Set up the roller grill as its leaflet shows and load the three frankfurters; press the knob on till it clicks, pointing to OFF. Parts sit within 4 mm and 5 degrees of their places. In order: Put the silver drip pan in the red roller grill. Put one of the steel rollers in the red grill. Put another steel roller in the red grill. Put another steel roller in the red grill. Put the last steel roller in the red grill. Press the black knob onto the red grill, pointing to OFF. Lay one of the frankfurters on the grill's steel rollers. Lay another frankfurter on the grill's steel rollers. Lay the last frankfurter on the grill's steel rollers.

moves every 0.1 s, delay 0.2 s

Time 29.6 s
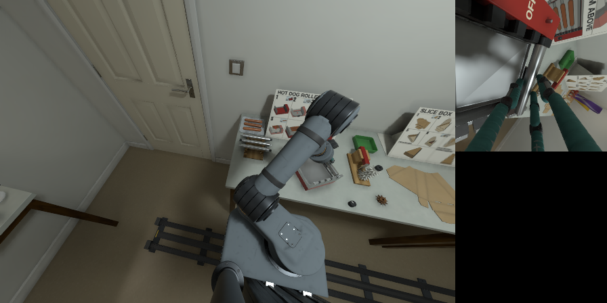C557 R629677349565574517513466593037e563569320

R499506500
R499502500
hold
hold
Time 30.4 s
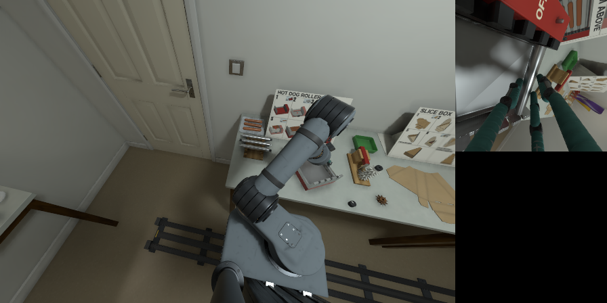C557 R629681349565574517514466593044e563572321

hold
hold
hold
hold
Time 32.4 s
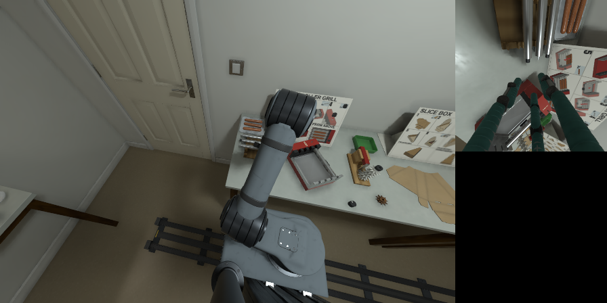C557 R562677367530582549444473578046e531561313

R457516519498483503500
R466517517499486503500
R479515513500491502500
R491511510500495501500
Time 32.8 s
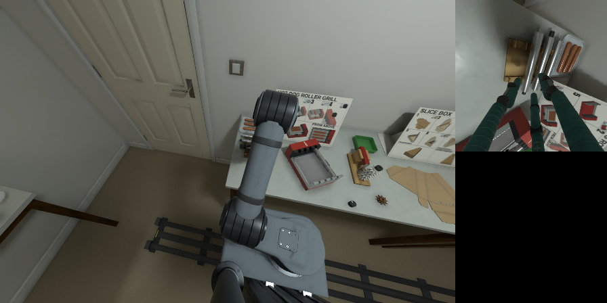C557 R543684375514584552427474563046e526566319

R498506506
hold
hold
hold
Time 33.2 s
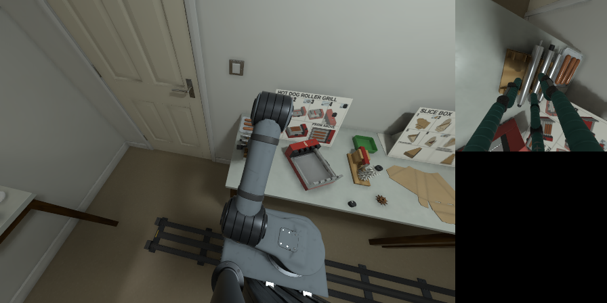C557 R541687378511585552424474560046e526568322

hold
R501507504
R502514508500501500500
R502515510
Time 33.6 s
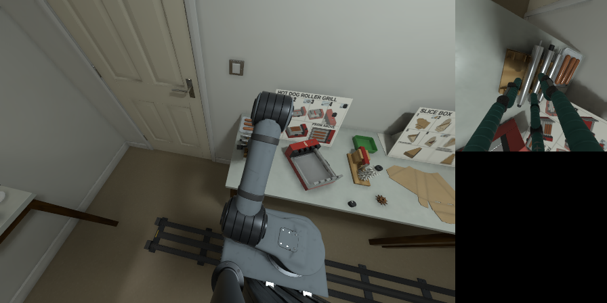C557 R541688379511585552424473560046e527569323

R502513509500501500500
R502510506
R501508504
R500505503
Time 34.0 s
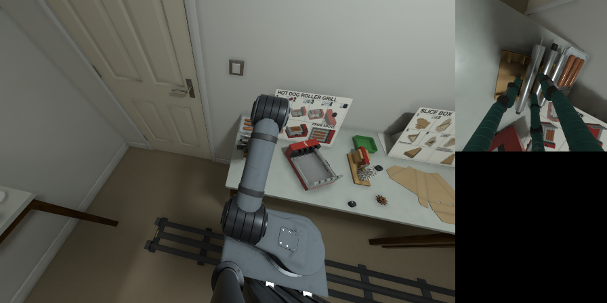C557 R542694382512585552425474561046e527575328

hold
hold
R500499500500500500477
R500500500
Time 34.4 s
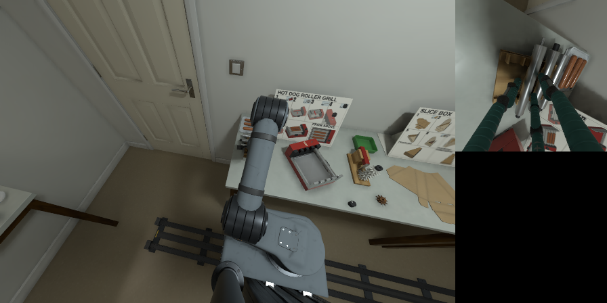C557 R542695383512585552425473561046e528576328

hold
hold
hold
hold
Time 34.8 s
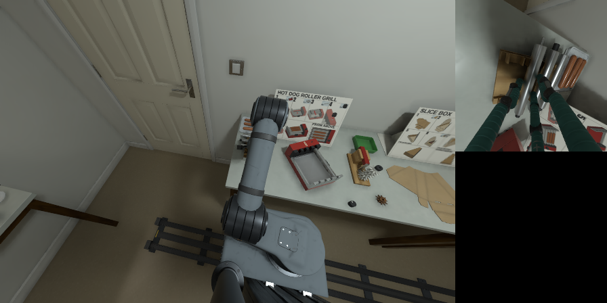C557 R542695383512585552425474561038e528576329

hold
hold
R500491500
R501482500
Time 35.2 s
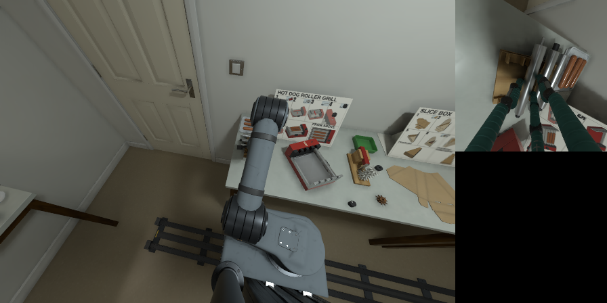C557 R542695383512585552425474561037e528576329

R503476498499498499500e499481487
R507474496497495497500e500478483
R518474491493489493500e507475485
R529476487489482488500
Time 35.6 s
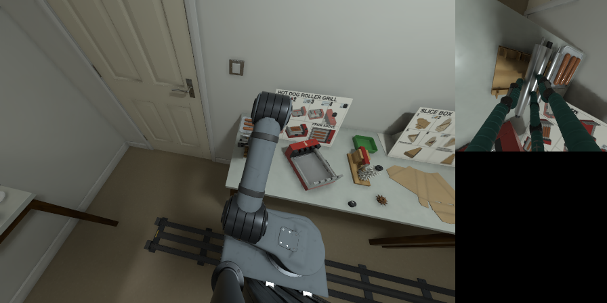C557 R543685382512585551422476559037e527568323

R535480484487478486500
R537484482486477485500
R538487482485477485500
R538488482485477484500
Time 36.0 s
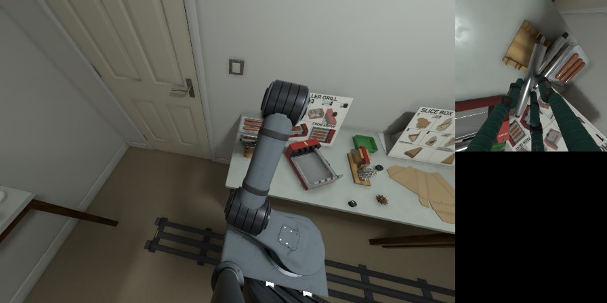C557 R556676375515591539406501534037e533558319

R538490482485477484500
R538490482485477484500
R538491482486477484500
R538492483486477484500
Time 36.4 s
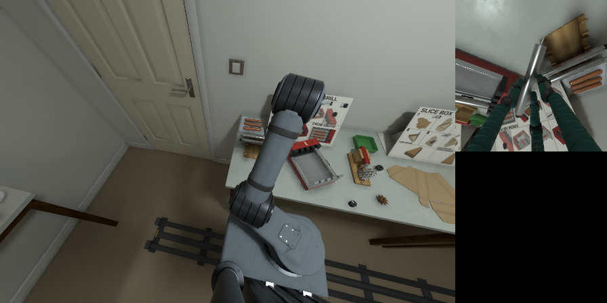C557 R572672367525594525404526496037e537555318

R538493483485477484500
R538494483485477484500
R538496483486477484500
R537497483486477484500
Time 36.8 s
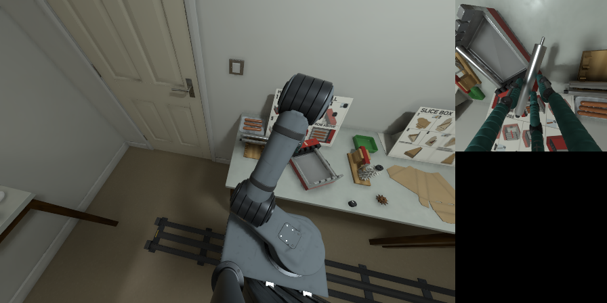C557 R589669359538591516420541457037e540555316

R537498482486477484500
R537499483486477484500
R535502484486478484500
R533504485487479485500
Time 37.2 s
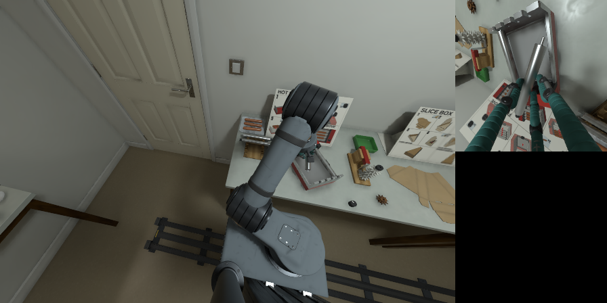C557 R605668352552584514451543424037e543559313

R527507488489482487500
R521510490492486490500
R514511494495491494500
R507511496497495496500
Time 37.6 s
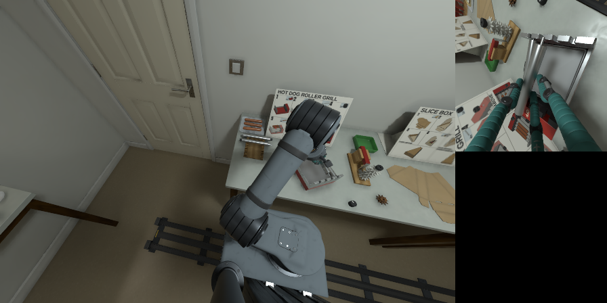C557 R617671346563576517481536408037e547567308

R502508499
hold
hold
hold
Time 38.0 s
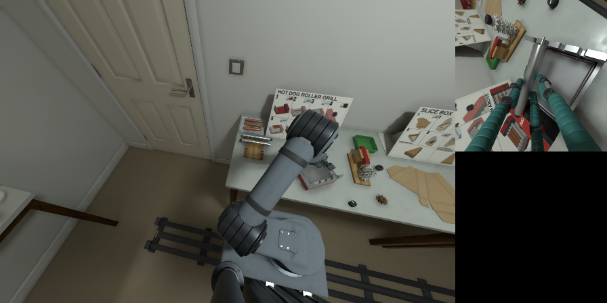C557 R619674345565574518487534407037e548571307

hold
R501507499
R501513498501499501500
R501515499
R500514499
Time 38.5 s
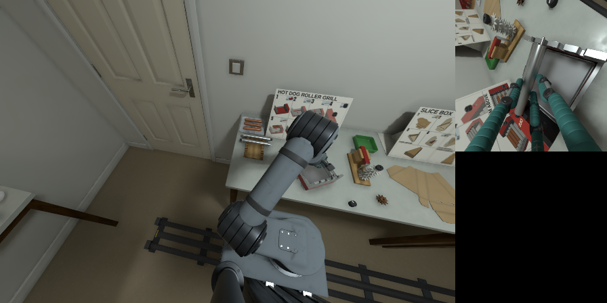C557 R619677345564575518487534407037e549573307

R500513500
R499512501
hold
R500502500
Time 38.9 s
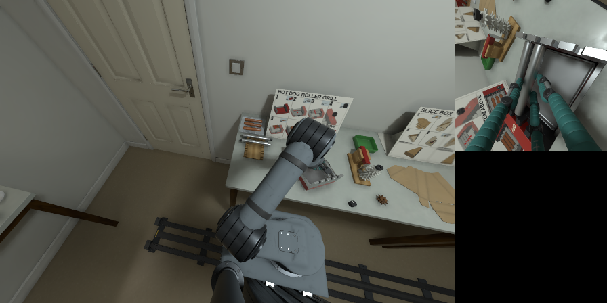C557 R619683345564574518487534407037e550578307

hold
hold
R500501500500500500514
R500501500500500500507
hold
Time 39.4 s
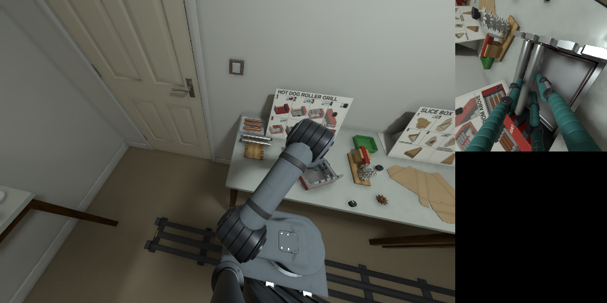C557 R619683345564574518487534407037e550578308

hold
hold
hold
hold
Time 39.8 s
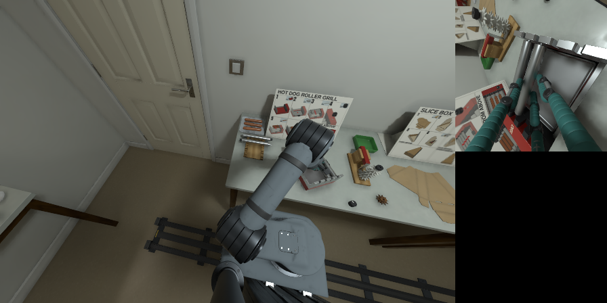C557 R619683345564574519487534407039e550579308

hold
R500500500
hold
hold
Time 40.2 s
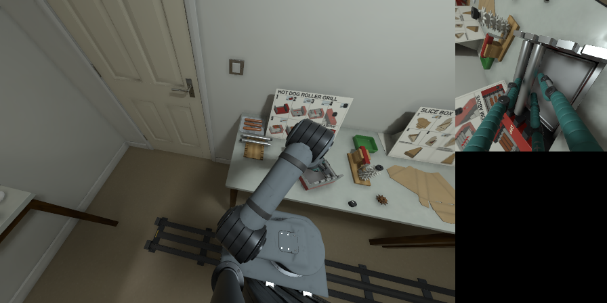C557 R619683345564574518487534407044e550579308

hold
R494494498
R488487497500501501500e492482499
R483481498502502502500e490477499
R480480500503505503500
